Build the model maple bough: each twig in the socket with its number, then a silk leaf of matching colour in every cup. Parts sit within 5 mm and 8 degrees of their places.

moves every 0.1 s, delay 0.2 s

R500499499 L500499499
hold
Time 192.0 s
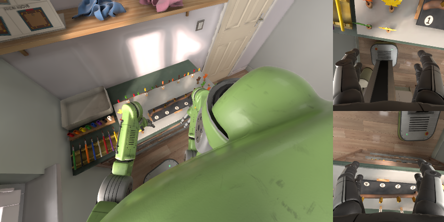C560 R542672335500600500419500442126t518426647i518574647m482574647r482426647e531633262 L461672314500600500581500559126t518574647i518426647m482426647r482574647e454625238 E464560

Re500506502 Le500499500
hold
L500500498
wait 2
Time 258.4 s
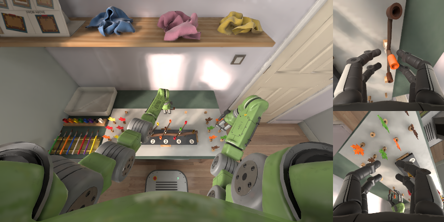C557 R588664331483598513441500419034t519475646i518525647m482525646r482475646e559626261 L503701383514597520500480598034t519525647i518475647m482475646r482525647e469619300 E500557

hold
hold
L498499499
Lt500497500i500504500m500502500r500497500
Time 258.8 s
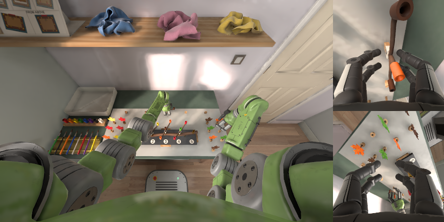C557 R588664331483598513441500419034t519475646i518525647m482525646r482475646e559626261 L503705383514597520500479598034t519525647i518475647m482475646r482525647e469619301 E500557

Lt500495500i500506500m500505500r500495500
Lr500495500
Lt500495500i500506500m500505500r500495500
Lt500495500i500506500m500505500r500495500
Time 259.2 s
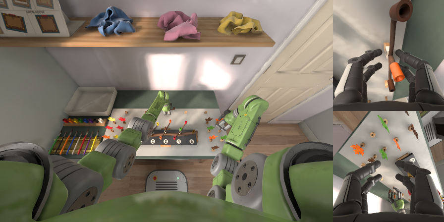C557 R588664331483598513441500419034t519475646i518525647m482525646r482475646e559626261 L502705383514597520500479598027t519522647i518479647m482478646r482522647e469619301 E500557

Lt500495500i500506500m500505500r500495500
Lt500495500i500506500m500505500r500495500
Lt500495500i500506500m500505500r500495500
Lt500495500i500506500m500505500r500495500
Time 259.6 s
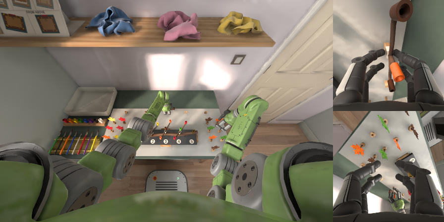C557 R588664331483598513441500419034t519475646i518525647m482525646r482475646e559626261 L502705383514597520500479598014t519516647i518485647m482483646r482516647e469619301 E500557

Lt499500500i500501499m500505500r500495500
Lm500505500r500495500
Lm500505500r500494500
Lt500500499m500505500r500494500
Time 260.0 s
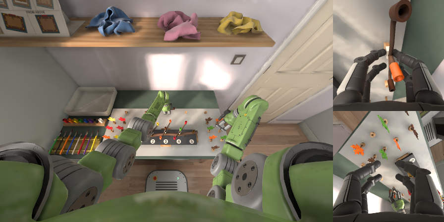C557 R588664331483598513441500419034t519475646i518525647m482525646r482475646e559626261 L502705383514597521500479598011t518514647i518487648m482489647r482511647e469619301 E500557

Lm500505500
Lt501488495i500516493m500514493r500486492
Lt500478490i500530484m500527483r500472482
Lt500471484i500539474m500536472r500463471
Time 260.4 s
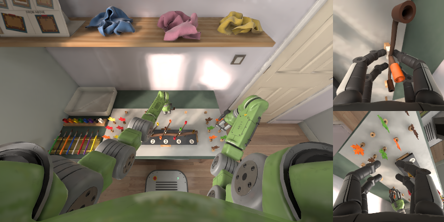C557 R588664331483598513441500419034t519475646i518525647m482525646r482475646e559626261 L502705383514597520500479598012t518515647i518487647m482493647r482506647e469619301 E500557

Lr500465473
L499498499i500539474m500535474r500465474
L500494499t500474485
L500490499
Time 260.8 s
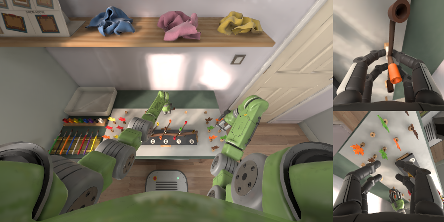C557 R588664331483598513441500419034t519475646i518525647m482525646r482475646e559626261 L502705383514597520500479598006t518511646i518489646m482495645r482504645e469619301 E500557

L499488499
L499488498
L499485499
L501481498
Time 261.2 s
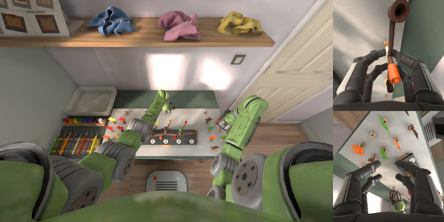C557 R588664331483598513441500419034t519475646i518525647m482525646r482475646e559626261 L502702383514597521500479598006t518511646i518489646m482495645r482504645e469620300 E500557

L506474496499497500500
L514469492498493499500
L526467487497488498500
L535469481496484498500
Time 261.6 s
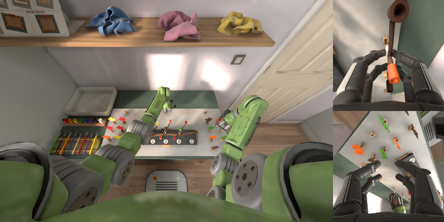C557 R588664331483598513441500419034t519475646i518525647m482525646r482475646e559626261 L504693382514597520497480598006t518511646i518489646m482495645r482504645e469620298 E500557

L538473478496482498500
L536478477496482498500
L533481476496482498500
L530483475496481498500
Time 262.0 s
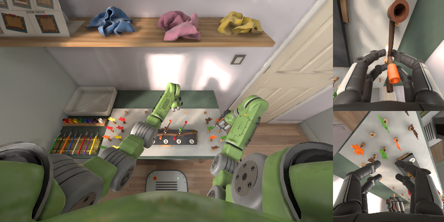C557 R588664331483598513441500419034t519475646i518525647m482525646r482475646e559626261 L518681375512597519474485595006t518511646i518489646m482495645r482504645e474618295 E500557

L528485473496481498500
L527486472496482498500
L526487470496482498500
L525488467496481498500
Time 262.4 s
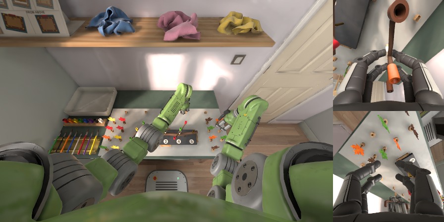C557 R588664331483598513441500419034t519475646i518525647m482525646r482475646e559626261 L531675365510598517450491586006t518511646i518489646m482495645r482504645e480618291 E500557

L524489464496481498500
L522490461497482498500
L521491458497483499500
L519494456497484499500
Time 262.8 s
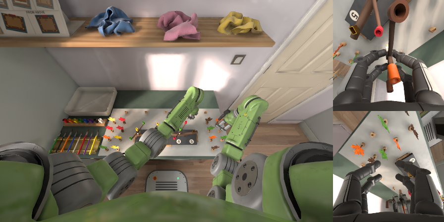C557 R588664331483598513441500419034t519475646i518525647m482525646r482475646e559626261 L542670351509599514428496570006t518511646i518489646m482495645r482504645e485618285 E500557

L515499460497487499500
L510504468498491499500
L505509481499495500500
L502511492499498500500
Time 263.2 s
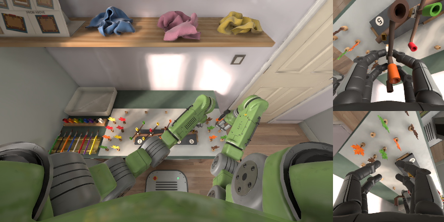C557 R588664331483598513441500419034t519475646i518525647m482525646r482475646e559626261 L549669334507599513415499553006t518511646i518489646m482495645r482504645e487620278 E500557

L499508498
hold
hold
L499499498
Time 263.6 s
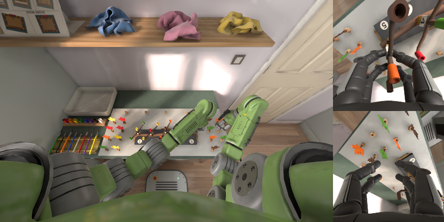C557 R588664332483598513441500419034t519475646i518525647m482525646r482475646e559626261 L550672331507599512414500550006t518511646i518489646m482495645r482505645e487622275 E500557

hold
L499502498502499502500t500474486i501539473
L499504499504499505500
L499505498505499506500
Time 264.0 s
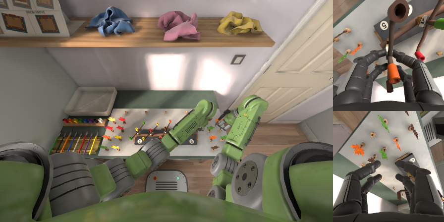C557 R588664331483598513441500419034t519475646i518525647m482525646r482475646e559626261 L550672331506599512414500550006t518511646i518489646m482495645r482504645e487622275 E500557

L500505498505500506500
L499506498
L499506499502500501500
L499506499
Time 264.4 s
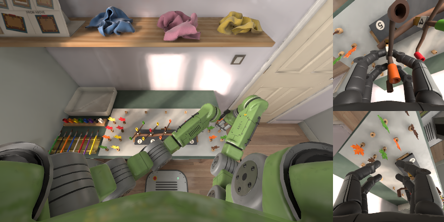C557 R588664331483598513441500419034t519475646i518525647m482525646r482475646e559626261 L550675331498598518414489549006t518511646i518489646m482495645r482504645e489622274 E500557

L499507499
L498508498
L497509497
L496509497
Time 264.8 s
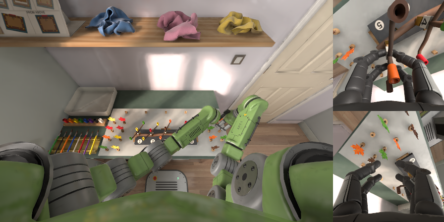C557 R588664332483598513441500419034t519475646i518525647m482525646r482475646e559626261 L550678331498598520414488549006t518511646i518489646m482495645r482504645e489623273 E500557

Li501538474
Li501538475
Li501538475
L497507498t500480490i501530483m500527482r500472482
L498503498t500493497i500511495m500510495r500490495
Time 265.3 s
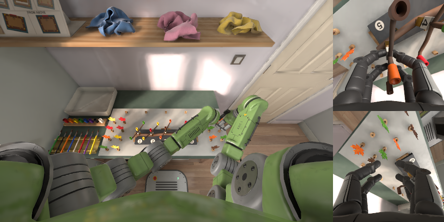C557 R588664332483598513441500419034t519475646i518525647m482525646r482475646e559626262 L550678331498598520413489549006t518512646i518489645m482495645r482504645e489624274 E500557

L499500498t500501500i500500501m500499500r500501500
L500499498t500501500i500499500
L499500498501500499500t500501500i500498500m500499500r500501500
L499502499t500501500m500499500r500501500
L499504499500500499500t500505500i500494500m500493500r500507500
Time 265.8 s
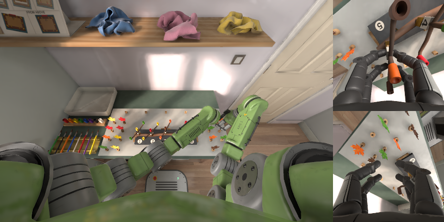C557 R588664332483598513441500419034t519475646i518525647m482525646r482475646e559626261 L550678331498598519414489549010t518514646i518488646m482493646r482507646e489623273 E500557

L499506499497500499500t500513499i500488500m500485500r500516500
L499509499495500499500t500517500i500484501m500480501r500520501
L499511499492500498500t500510501i500489501
L498511499491500497500t500503500
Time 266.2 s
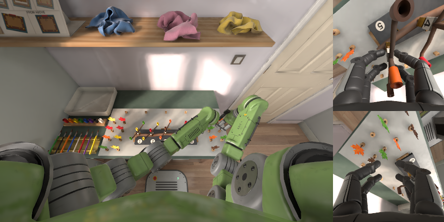C557 R588664332483598513441500419034t519475646i518525647m482525646r482475646e559626261 L550680331499598518413490549021t518520646i518483646m482487646r482512646e489624273 E500557

L498509499492500497500t500499500i500498500r500504500
L499507498495500498500m500498500
L499506499497500499500i500499500
L499508499
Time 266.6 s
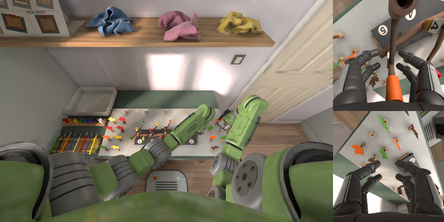C557 R588664331483598513441500419034t519475646i518525647m482525646r482475646e559626261 L550685330502600507413498550041t518529646i518472647m482472647r482528647e489623277 E500557

L499511500
L498514500
L496518499
L494520498
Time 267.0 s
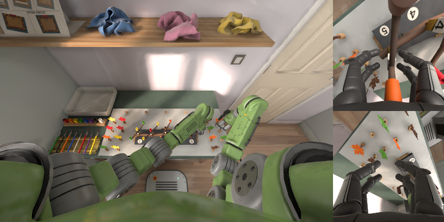C557 R588664332483598513441500419034t519475646i518525647m482525646r482475646e559626262 L551686331503600504413501550042t518529646i518472647m482471647r482528647e490623279 E500557

L493523497
L493524497
L493524496
L492523495
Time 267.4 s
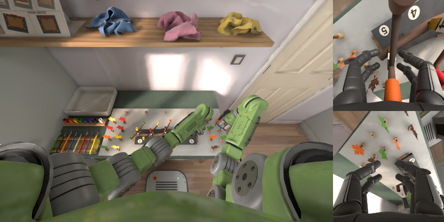C557 R588664332483598513441500419034t519475646i518525647m482525646r482475646e559626263 L551689332503600504413501550042t518529646i518472647m482471647r482529647e490623280 E500557

L491524495
hold
hold
hold
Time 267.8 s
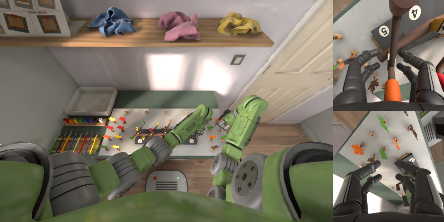C557 R588664332483598513441501419034t519475646i518525647m482525646r482475646e560626263 L551690332503600504413501550042t518529646i518472647m482471647r482529647e490623280 E500557

L495518498t500496500i500503500m500504500r500497500
L497512500t500493498i500511497m500511497r500489497
L499505500t500499500i500502500m500502500r500497500
L500498500t500497500i500505499m500506499r500494499
L500491499501500499500t500488497i500516495m500516495r500484495
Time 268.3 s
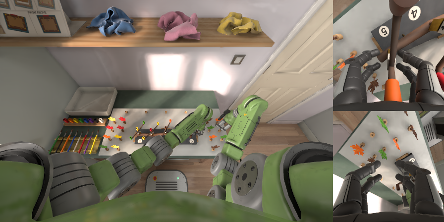C557 R588664332483598513441500419034t519475646i518525647m482525646r482475646e560626263 L551689332503600504413501550035t518526646i518474646m482474646r482526646e491623280 E500557

L499482499t500499500i500503500m500503500r500498500
L499469498t500503501i500495502m500494502r500506502e499490499
L498458498t500507502
L499449498
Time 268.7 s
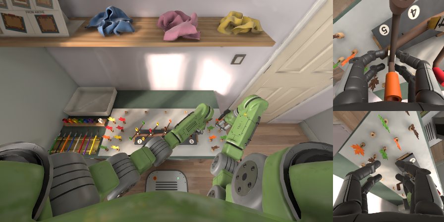C557 R588664331483598513441500419034t519475646i518525647m482525646r482475646e559626261 L551686331503600504413501550016t518518644i518486643m482486643r482514643e489623278 E500557

L497446499500501500500m500497500r500503500
L491449502500502500500
L481457504500502500500
L466468507500503500500
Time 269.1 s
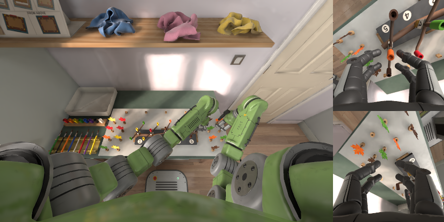C557 R588664332483598513441500419034t519475646i518525647m482525646r482475646e559626261 L551667331504600505413501550033t518525646i518476647m482475647r482525647e490617279 E500557

L452477509500504500500
L443487509500504500500
L441493509501504499500
L440498508501504499500
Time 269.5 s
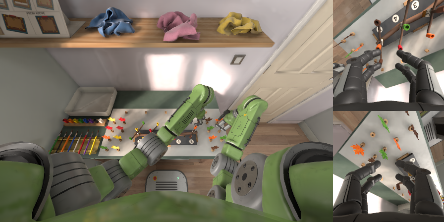C557 R588665331483598513441500419034t519475646i518525647m482525646r482475646e559626261 L538653333505600505416502554033t518525646i518476647m482475647r482525647e483614278 E500557

L440501508501505500500
L441503507501505500500e471501487
L441503505501505500500
L440503504502506500500
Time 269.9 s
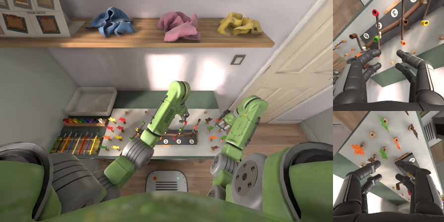C557 R588664331483598513441500419034t519475646i518525647m482525646r482475646e559626261 L515651337508599506419503559033t518525646i518476647m482475647r482525647e470617274 E500557

L440504502502506500500
L439505501501505499500
L440506500501505499500
L440506499502506500500
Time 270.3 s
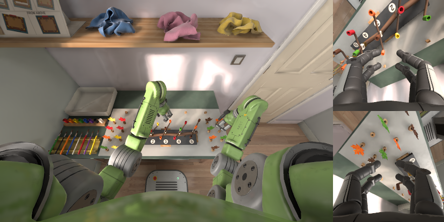C557 R588664331483598513441500419034t519475646i518525647m482525646r482475646e559626261 L491652339510599508424502565034t518525646i518476647m482475647r482525647e459618267 E500557

L441506498502506500500
L441506497502505500500
L441507496502505500500
L441507494502505500500
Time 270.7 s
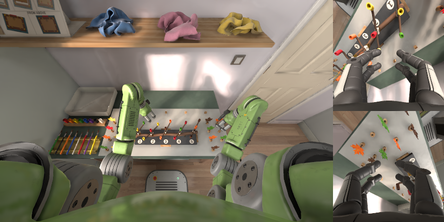C557 R588664332483598513441500419034t519475646i518525647m482525646r482475646e560626261 L467655340513599509430503571034t518525646i518476647m482475647r482525647e452619261 E500557

L442507493501505500500
L441507491501504500500
L442507491501504500500
L444507490502504500500e489494502
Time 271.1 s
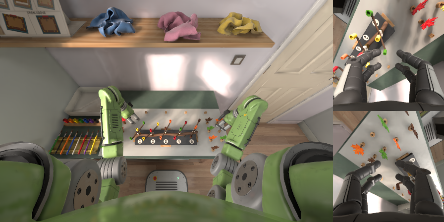C557 R588664332483598513441500419034t519475646i518525647m482525646r482475646e560627261 L443657338515598511435502576034t518525646i518476647m482475647r482525647e447619259 E500557

L447507489502503500500
L454507489501502500500
L462507491500502501500
L475508494
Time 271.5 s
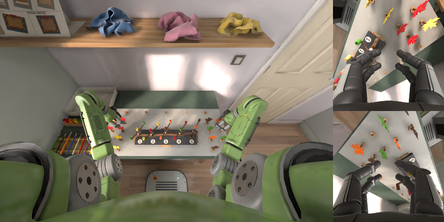C557 R588664332483598513441500419034t519475646i518525647m482525646r482475646e560627261 L420661334517598512440501580034t518525646i518476647m482475647r482525647e443617259 E500557

L486508496
L495505498
L499501499501500500500
hold
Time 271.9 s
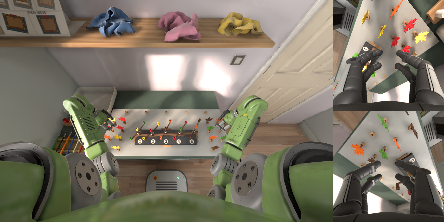C557 R588664332483598513441500419034t519475646i518525647m482525646r482475646e560627261 L409664332517598512441501581034t518525646i518476647m482475647r482525647e440617261 E500557

hold
hold
hold
L500500500
